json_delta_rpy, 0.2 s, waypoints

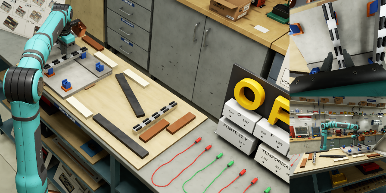R 525 475 968, 0 0 -100, -8 100 0, 32. Camera -250 -962 2119, 51 55 -66, 77 -64 5

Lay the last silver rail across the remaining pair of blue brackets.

{"arm": {"position": {"x": 16.8, "y": -78.1, "z": 34.8}, "rotation": {"roll": -0.1, "pitch": 0.0, "yaw": 0.1}, "grip": 0.27}}
